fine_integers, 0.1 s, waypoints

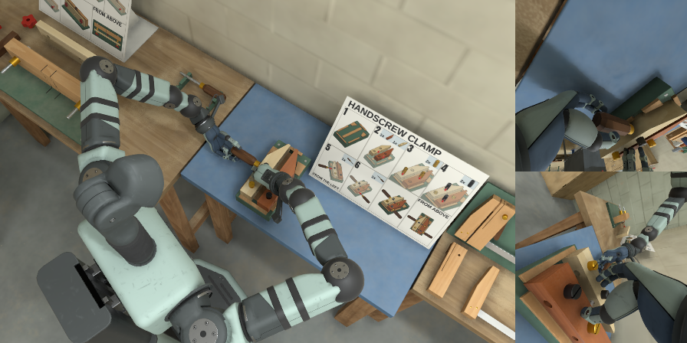R 447 67 940, 32 16 -93, -32 95 5, 48, tips 12 9 104, 20 69 105, 5 70 105, -8 34 55. L 441 208 908, 31 -95 1, 17 6 98, 37, tips 13 -15 104, 20 -64 105, 5 -64 106, -8 -34 56. Base. Camera 96 -344 2215, 25 32 -91, 79 -61 0
44725,6707,93964,-4374,27553,1573,4797,1213,906,10435,2019,6948,10502,499,6978,10531,-839,3407,5549,44100,20809,90808,15161,3852,972,3669,1288,-1482,10408,2013,-6393,10531,498,-6428,10556,-797,-3374,5557,0,0,0

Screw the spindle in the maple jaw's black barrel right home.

44670,6590,93609,-4579,27590,1568,4726,1581,936,10474,2021,6967,10503,495,6986,10528,-837,3407,5558,44235,20781,90773,13152,8834,-4494,2693,1287,-1982,10467,2013,-5893,10531,498,-5828,10556,-796,-3374,5567,-14,21,-13
